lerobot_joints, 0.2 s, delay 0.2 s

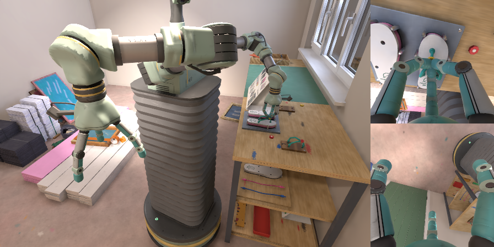R joints 112 21 72 112 31 112 -82, 162 -590 390, 0 0 -100, 0 100 0, 142, tips 0 -82 147, 71 41 147, -71 41 147. L joints 92 61 -125 106 -118 67 -7, 420 366 80, 1 0 -100, 80 -60 1, 0, tips 0 5 142, 6 -5 142, -5 -4 142. Torso joints 434. Base. Camera 524 -844 709, -43 74 -52, 87 48 -3
{"right_j1.pos": 111.6, "right_j2.pos": 21.0, "right_j3.pos": 71.9, "right_j4.pos": 111.6, "right_j5.pos": 31.3, "right_j6.pos": 111.6, "right_j7.pos": -82.4, "right_grip.pos": 100, "right_thumb_x.pos": 0.0, "right_thumb_y.pos": -81.8, "right_thumb_z.pos": 146.7, "right_index_x.pos": 70.7, "right_index_y.pos": 40.8, "right_index_z.pos": 146.7, "right_middle_x.pos": -70.7, "right_middle_y.pos": 40.8, "right_middle_z.pos": 146.7, "left_j1.pos": 91.5, "left_j2.pos": 60.7, "left_j3.pos": -124.8, "left_j4.pos": 106.2, "left_j5.pos": -118.2, "left_j6.pos": 67.0, "left_j7.pos": -7.2, "left_grip.pos": 0, "left_thumb_x.pos": 0.0, "left_thumb_y.pos": 5.2, "left_thumb_z.pos": 142.4, "left_index_x.pos": 6.0, "left_index_y.pos": -4.8, "left_index_z.pos": 142.4, "left_middle_x.pos": -4.7, "left_middle_y.pos": -4.2, "left_middle_z.pos": 142.4, "t1.pos": 433.9, "forward.pos": 0.0, "left.pos": 0.0, "turn_left.pos": 0.0}

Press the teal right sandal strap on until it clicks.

{"right_j1.pos": 111.9, "right_j2.pos": 21.3, "right_j3.pos": 71.8, "right_j4.pos": 111.4, "right_j5.pos": 31.2, "right_j6.pos": 111.5, "right_j7.pos": -82.6, "right_grip.pos": 100, "right_thumb_x.pos": 0.0, "right_thumb_y.pos": -81.8, "right_thumb_z.pos": 146.7, "right_index_x.pos": 70.7, "right_index_y.pos": 40.8, "right_index_z.pos": 146.8, "right_middle_x.pos": -70.7, "right_middle_y.pos": 40.8, "right_middle_z.pos": 146.8, "left_j1.pos": 93.3, "left_j2.pos": 61.6, "left_j3.pos": -125.0, "left_j4.pos": 108.1, "left_j5.pos": -118.2, "left_j6.pos": 69.4, "left_j7.pos": -7.8, "left_grip.pos": 0, "left_thumb_x.pos": 0.0, "left_thumb_y.pos": 6.4, "left_thumb_z.pos": 143.0, "left_index_x.pos": 6.8, "left_index_y.pos": -5.6, "left_index_z.pos": 142.5, "left_middle_x.pos": -6.2, "left_middle_y.pos": -5.2, "left_middle_z.pos": 142.6, "t1.pos": 433.2, "forward.pos": 0.0, "left.pos": 0.0, "turn_left.pos": 0.0}
